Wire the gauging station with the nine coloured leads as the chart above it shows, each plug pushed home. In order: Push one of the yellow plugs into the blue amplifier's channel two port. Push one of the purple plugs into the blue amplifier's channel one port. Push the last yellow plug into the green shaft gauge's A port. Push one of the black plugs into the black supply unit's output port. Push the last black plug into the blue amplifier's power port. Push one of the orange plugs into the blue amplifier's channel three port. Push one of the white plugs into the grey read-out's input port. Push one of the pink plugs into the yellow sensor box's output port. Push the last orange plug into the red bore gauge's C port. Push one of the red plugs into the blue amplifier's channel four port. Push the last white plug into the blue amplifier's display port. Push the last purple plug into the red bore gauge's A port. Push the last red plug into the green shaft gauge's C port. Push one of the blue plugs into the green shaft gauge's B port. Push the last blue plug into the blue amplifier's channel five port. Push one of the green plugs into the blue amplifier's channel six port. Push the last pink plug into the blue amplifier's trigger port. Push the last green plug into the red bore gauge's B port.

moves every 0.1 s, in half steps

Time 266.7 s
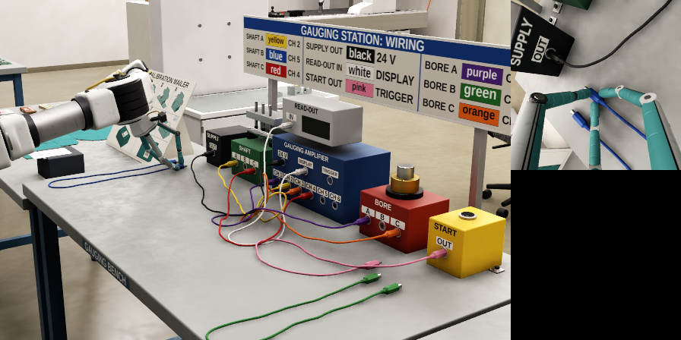C517 R438649759550582529429557459015t500484700i513505699m488505699e422580652

Rt500504499i497501500m503501500
Rt500511497i492500497m509499497
R502508501
R500500500t500510497m509498497
R498488499t500508498i493498498
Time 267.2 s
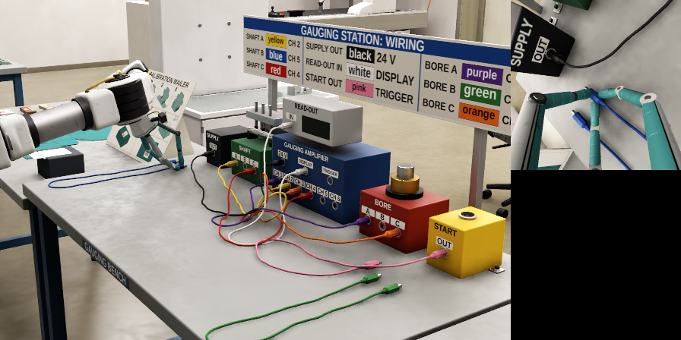C517 R438649759550582529429558459013t500485699i512505698m489504699e422580652

R498472499t500508498i493497498m508497498
R498456499
R498446499i489495496m511495496
R496448499i487495495m513494495
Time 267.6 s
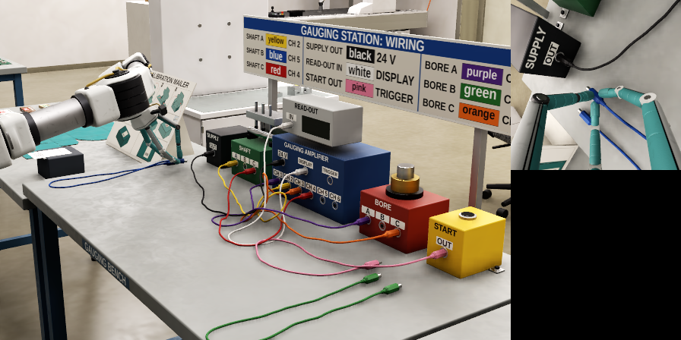C517 R439643759549582529429557459010t500490698i512504699m490504699e422577651

R496464501t500504499i486494495m514493494
R497478501t500506498i484494494m515493494
R497490501t500507498i483494494m517493493
Rt500508497i482494493m519493492
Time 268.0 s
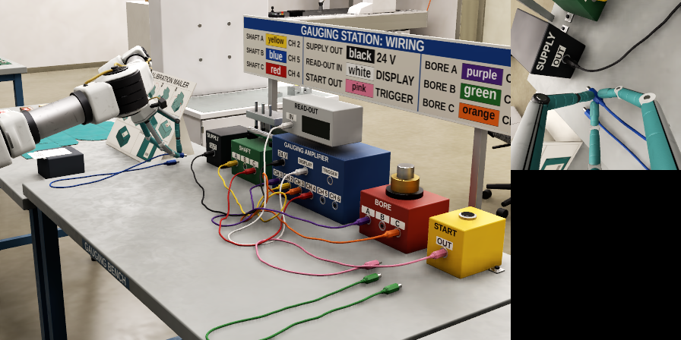C517 R438640759549582528429557459009t500491698i511504698m490503699e421575651

Ri481494493
Rt500507498
Rt500506498m520494492
R501496496t500509497i477492490m524491490
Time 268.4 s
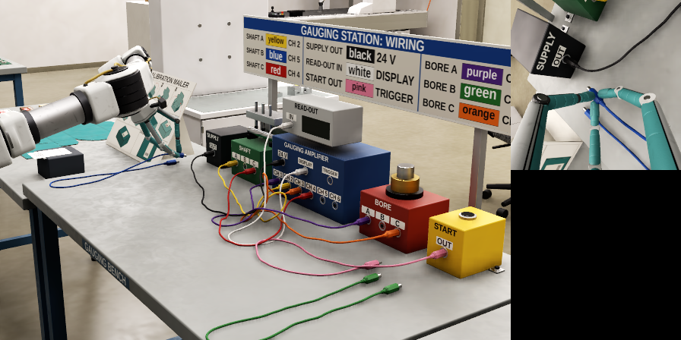C517 R438640759549582528429557459008t500492697i511504698m490504699e421575651

R508484484501500496500t500511496i474491489m526490488
R520474465504500495500m527490488
R535472440505498491500i473491489
R551478418508498490500t500509497
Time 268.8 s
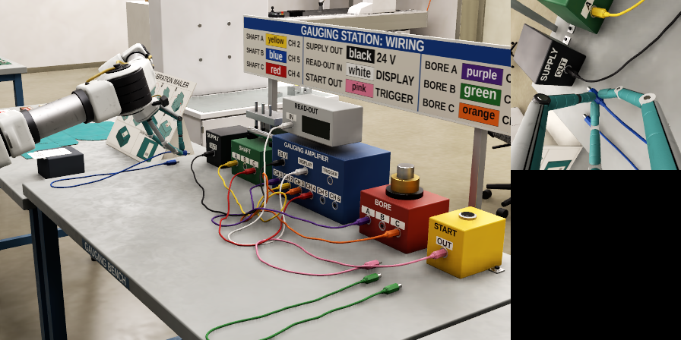C517 R442636753552580530431560460007t500493697i511504698m490504699e424573646

R563484401506498487500i473491488m528491487
R569488392506498487500
R573490389506498487500t500508497e542490375
R576490392506496487500i473492489m527492488e537496369
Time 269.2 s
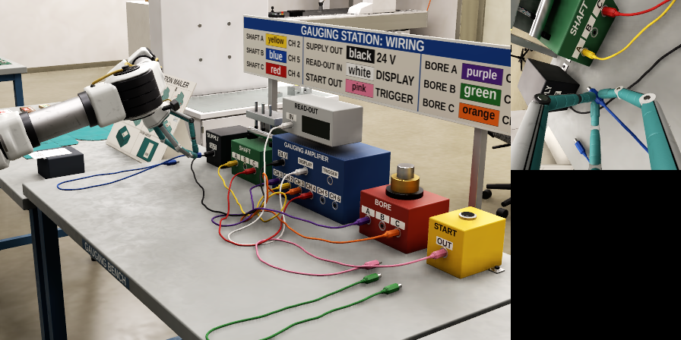C517 R455634736557575535436567462007t500493697i511504698m490504699e432571627

R583490397506498487500i473493489
R585496408506498487500m528493488
R585512435506498487500t500507498
R576528462506498487500
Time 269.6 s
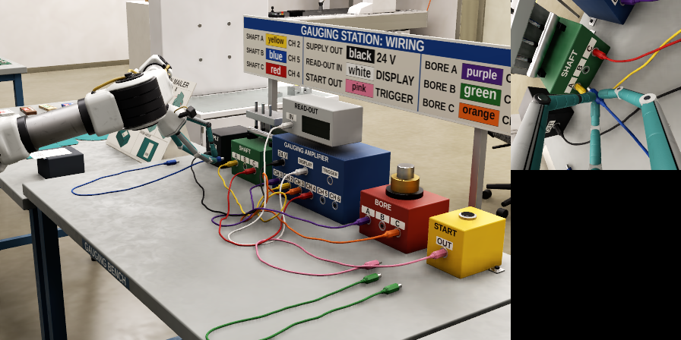C517 R469634722561569539442572464007t500494697i511505698m490505699e437572608

R556536489506498489500i473493489
R537536504505498491500t500506498m528493488
R520526509
R510516508
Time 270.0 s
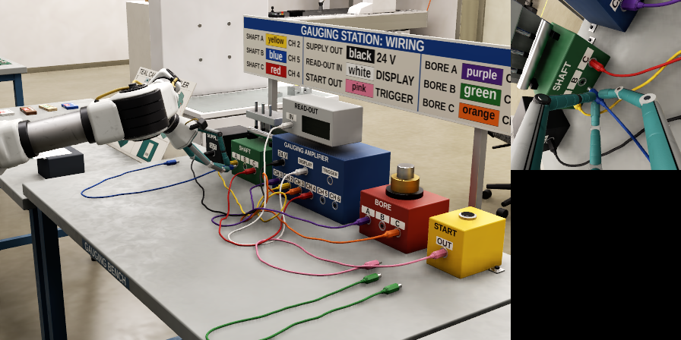C517 R476640722564565541445576465007t500494697i511505698m490505699e438577605

Ri472494489
Rt500505499m528494488
hold
Ri472493488m529494488
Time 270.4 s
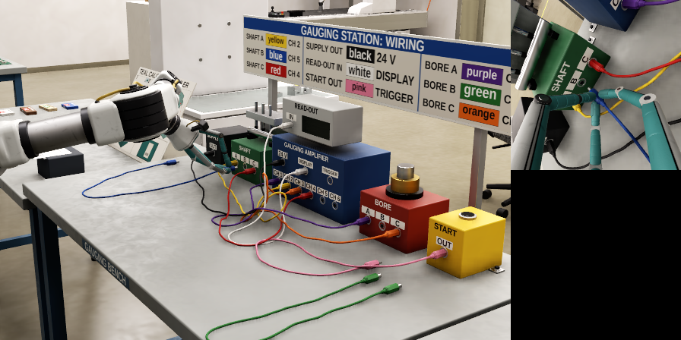C517 R476640723564565541445576465007t500494697i511505699m490505699e438578606

hold
Rt500504499i472494488
R501496504m529494487
R504494506500498500500i471494488
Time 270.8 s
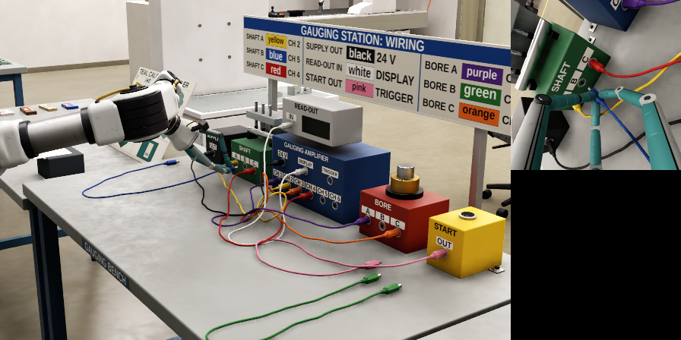C517 R476640723564565541445576465007t500494698i511506699m490505699e438578606

R508494509t500503499
R509494509500496500500
R516498516e500500506
R524502523e500506519
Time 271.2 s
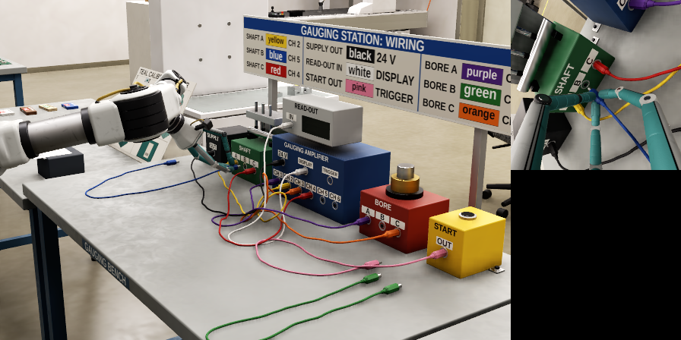C517 R478640724563565542446576464007t500493698i511506699m490505699e438578606

R524506523
R518506516
R509502511
R506498506
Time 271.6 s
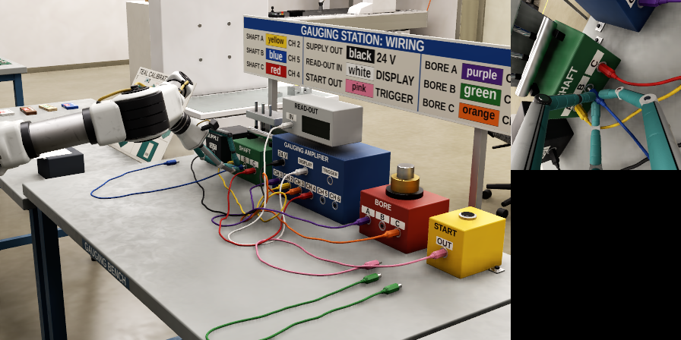C517 R482641727563565542446576464007t500494698i511506699m490505699e438579609

R504496506
R507496504
hold
R505496504
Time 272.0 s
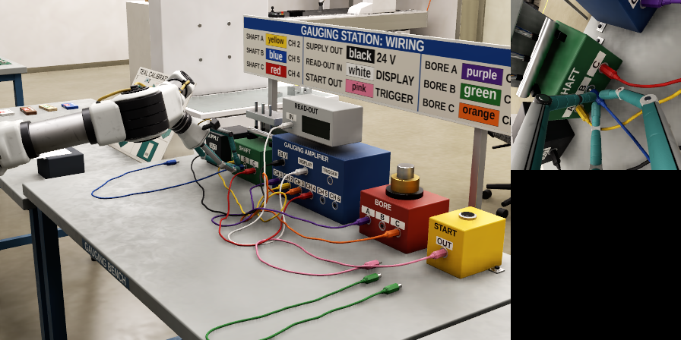C517 R482641728563565542446576464007t500494697i511507699m490506699e438579609

hold
R503498503
hold
hold
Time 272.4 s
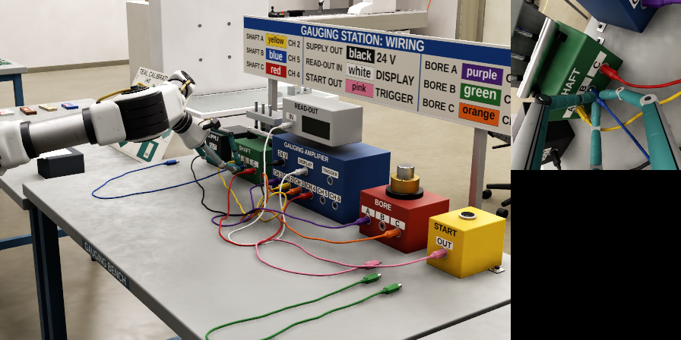C517 R483641728563565542446576464007t500495697i511507699m490506699e438579609

hold
Rt500508497i460486479m541486478
R503498503t500510496i458484477m544485476
R505498504
R509498505t500508497i461487480m540488479
R512496508m541488479
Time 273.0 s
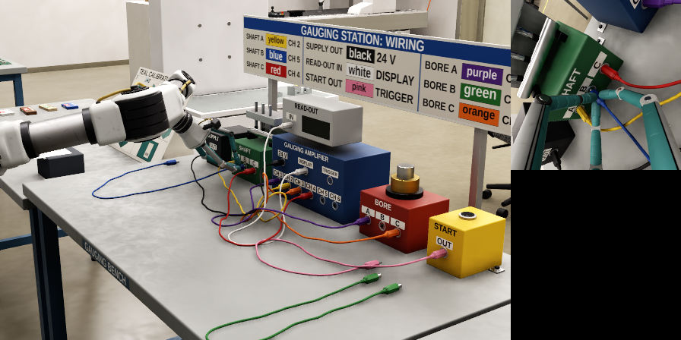C517 R483640728563565542446576464006t500496696i510507698m490506698e438579610

R516496509t500507498
R522496511i460487479
R522498511t500505498
R516498509
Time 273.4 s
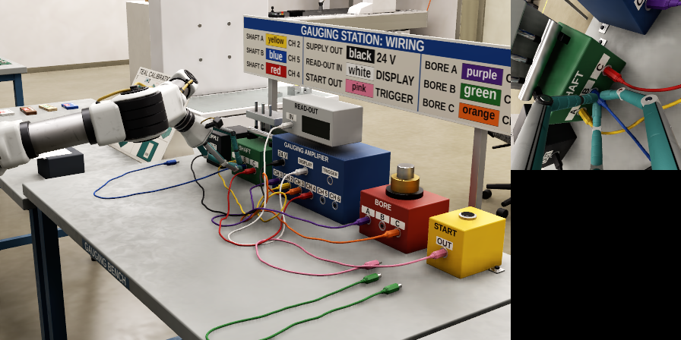C517 R485640729563566542445575464006t500498696i510508698m491508699e438579610

R503498503t500504499
R498498499t500516492i467478483m533478482
R496498499
R496498499
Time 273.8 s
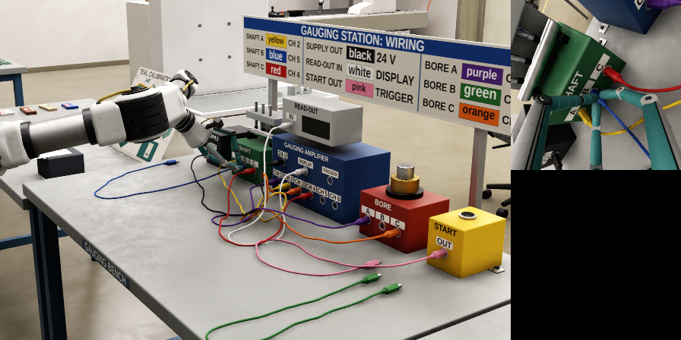C517 R484640729563565542446576464004t500498695i511506698m490506699e438579610

Ri466481483m534481482
Ri466483483m534483482
Rt500513495i469488484m533486483
Rt500506499i476492489m526490488
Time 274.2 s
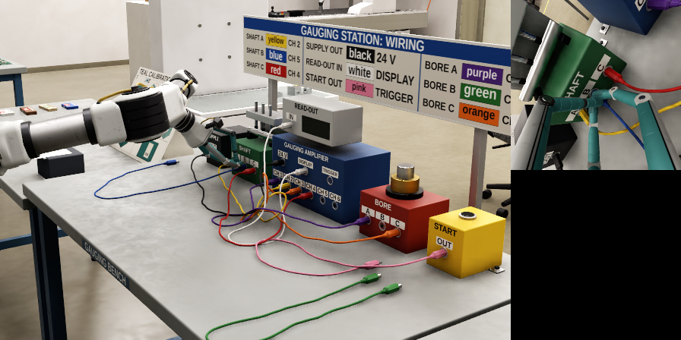C517 R484640729563565542446576464000t500508690i504496695m496497696e438579610

Rt500480509i503508504m498507503
Rt500478510i506514509m500505504
R499498502i505513508
Rt500492505i494508501m509500497
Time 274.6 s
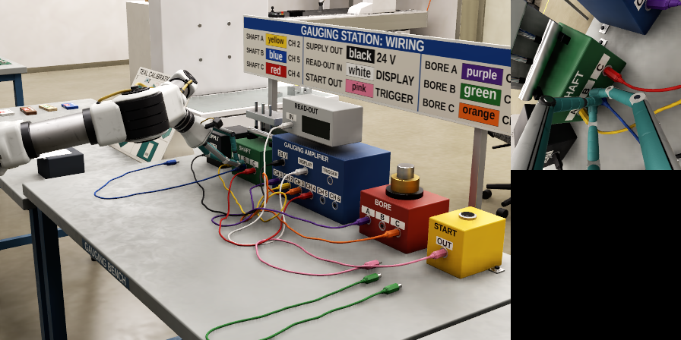C517 R484640729563565542446576464002t500505693i505492697m493498700e438579610

Rt500495503i490504497
Rt500497502i488502496m512501495
Rm512500496
hold
R496500499t500493503i492501497m509501497
R496502499t500482505i503508499m498507499
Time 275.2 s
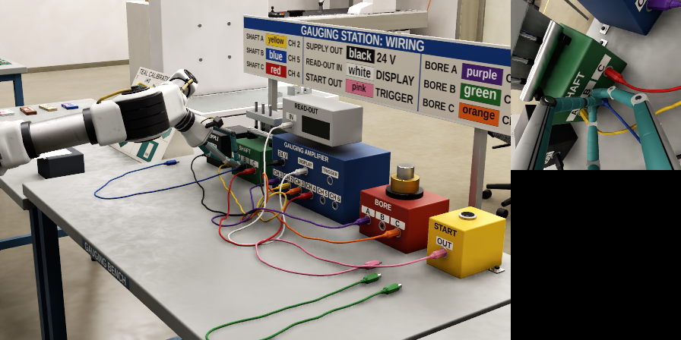C517 R484640729563565542446576464001t500505694i506495699m493497699e438579610

R496504499t500471505i515514500m487514500
Rt500468505i518516501m483516500
Ri513513501m487511501
Rt500490501
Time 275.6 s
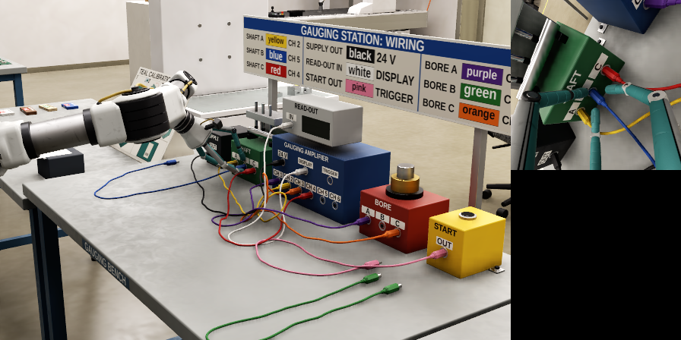C517 R484641728563565542446576464036t500479698i523512699m478512699e438579610

Rt500490502m497503500
Rt500489502m497502500
R499496502t500487503m497502500
R497494501t500486503
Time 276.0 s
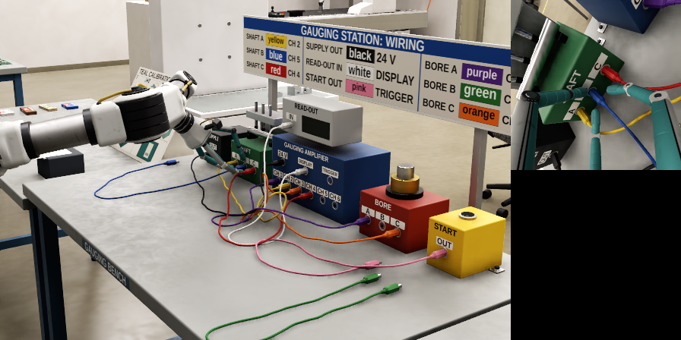C517 R484641728563565542446576464038t500478698i524513699m476513699e438579610

R494492498t500486503i501502500m497502500
R485486493t500485503m497503501
R471480486500500500500t500485503i501501500
R450472479497498501500i500499500m499502501
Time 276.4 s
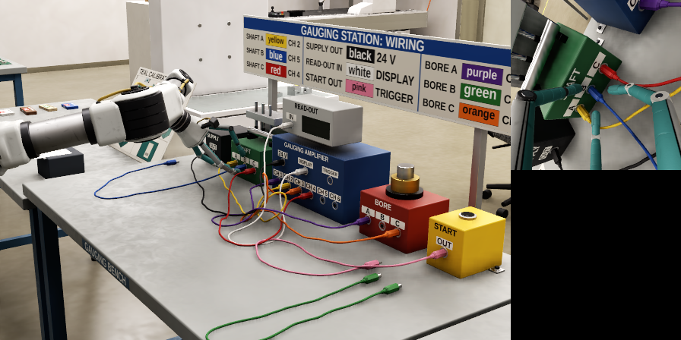C517 R482640727563565542446576464048t500468700i525515699m474515700e438578608

R426466482496496505500m501500500
R400462490493494508500t500506499m502499499e493468496
R386464515492494510500t500509498m502498499e489468528
R379472546491494509500t500509498e484468560
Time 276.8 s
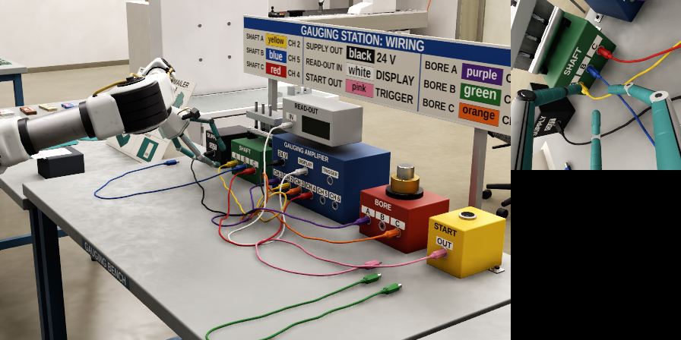C517 R466634726559569542444572460046t500469700i525514699m475514699e437574607

R379482573491494509500e479476588
R381490591491492509500
R386496601492492510500
R391500607492492510500
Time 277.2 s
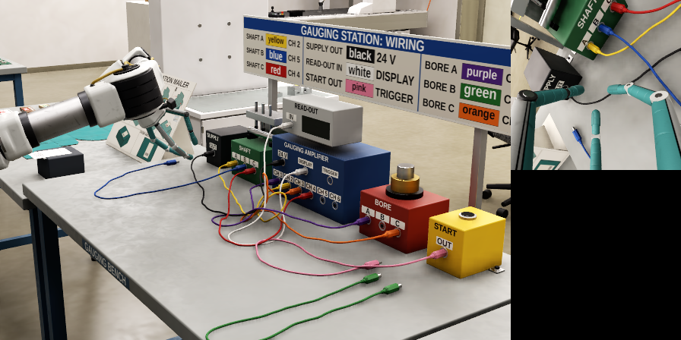C517 R447633740554574541442567454044t500472699i525514699m476514699e433570623

R398508611492494510500
R403514613492494510500
R417524609492492510500
R436530597492492510500
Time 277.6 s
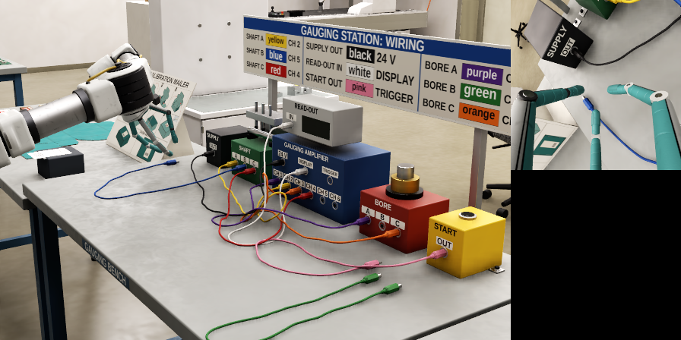C517 R432636758547579539440561449044t500472699i525514699m476514699e425572643

R460532577492492510500
R477524551495494509500
R488516530
hold
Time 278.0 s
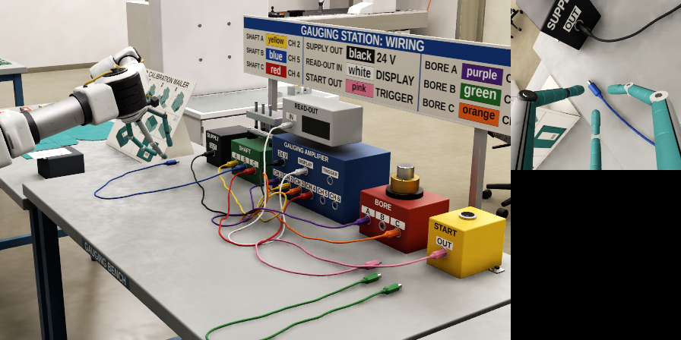C517 R428640766543582537438557445044t500472699i525514699m476514699e421576653

R496502505499498502500
hold
hold
hold
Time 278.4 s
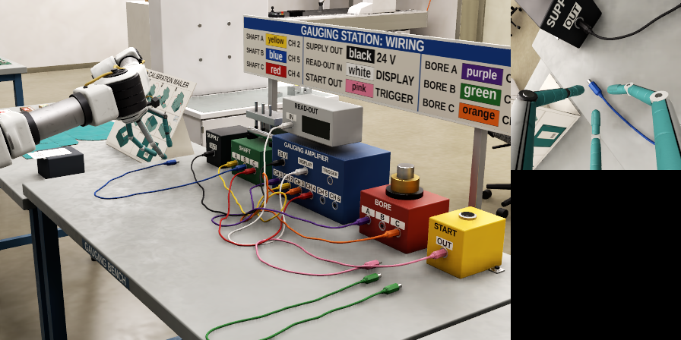C517 R427641766542583537438556445044t500472699i525514699m476514699e420577653

R506512508501508498500t500502500i498499500m502499500
R513528517501516498500t500504500i496498500m504498500
R518540523501520498500t500504500i496498500
R520542523501520498500t500504500i496498500m504498500
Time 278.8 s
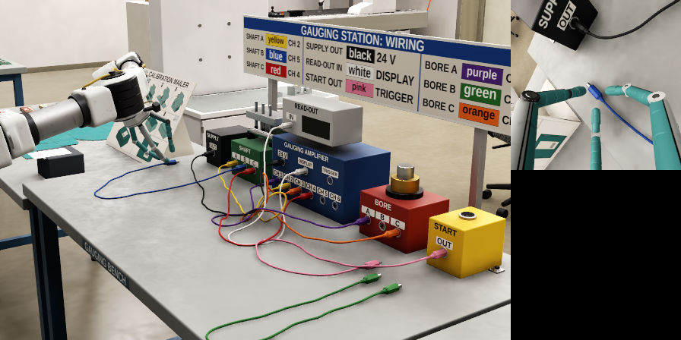C517 R429644768544583535435556449036t500475699i521512699m479512699e418579656

R513536517501516498500t500504500i496498500m503498500
R507530511t500504500i496498500m503498500
R503520505t500504500i496498500m503498500
R499514502t500504501i496499501m503499501
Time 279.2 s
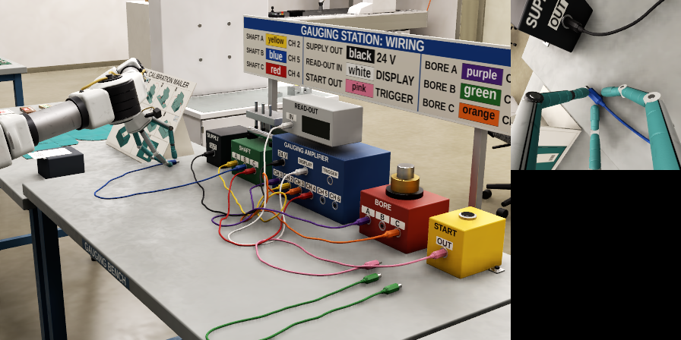C517 R432649770547582532432557454023t500481699i516507699m483507698e416581660

Rt500504500i496500501m503500501
R499512502500500500500t500505500i496500501m503501501
Rt500501500i496501501m503501501
Ri496501501m503501501
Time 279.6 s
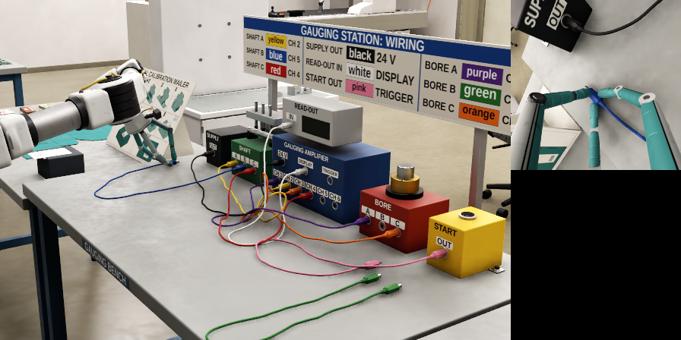C517 R432649770548582532432557454016t500483700i511503699m487504698e416582660

Rt500504499i497502500m502502500
R500506500t500510497i492499497m507500498
R499498502
R499486502m508499498
R497470501t500510497i491497497m509498498
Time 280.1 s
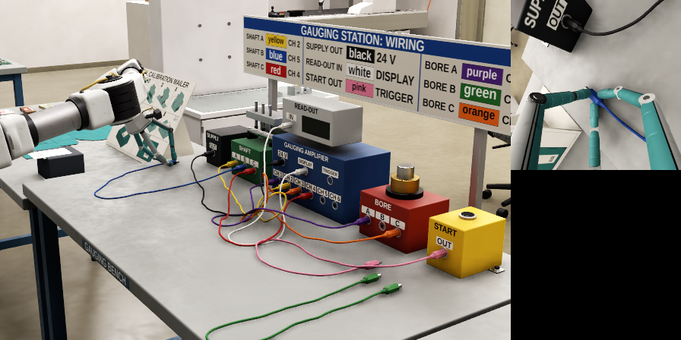C517 R432649770547582532432557454014t500485699i510504698m488505698e416582660

R496454499t500510497i489494496m511495497
R496446499i487492495m512492495
R496448499t500510496i486491494m513491494
R498464499t500511496i484491493m514491494
